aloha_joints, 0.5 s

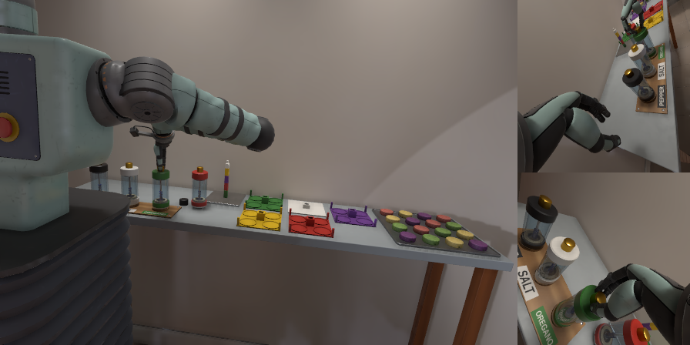R joints 55 56 -59 136 70 -99 99, 382 -110 1004, -1 0 -100, 94 33 -1, 14, tips 12 25 104, 21 52 105, 6 52 105. L joints 102 100 -114 136 86 -34 29, 369 261 1047, 0 0 -100, -77 64 0, 33, tips 13 -17 104, 20 -62 105, 6 -62 105. Torso joints 319. Base. Camera -517 -514 1244, 97 8 -24, 11 -99 8
[1.775, 1.751, -1.984, 2.369, 1.503, -0.596, 0.514, 0.40, 0.013, -0.017, 0.104, 0.020, -0.062, 0.105, 0.006, -0.062, 0.105, 0.961, 0.970, -1.029, 2.379, 1.218, -1.733, 1.721, 0.18, 0.012, 0.025, 0.104, 0.021, 0.052, 0.105, 0.006, 0.052, 0.105, 0.319, 0.000, 0.000, 0.000]

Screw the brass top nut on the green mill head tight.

[1.775, 1.751, -1.984, 2.371, 1.500, -0.597, 0.518, 0.40, 0.013, -0.016, 0.105, 0.020, -0.062, 0.105, 0.006, -0.063, 0.105, 1.159, 0.803, -1.222, 2.334, 1.575, -2.388, 2.778, 0.00, 0.014, 0.037, 0.101, 0.019, 0.046, 0.103, 0.005, 0.046, 0.103, 0.319, 0.000, 0.000, 0.000]
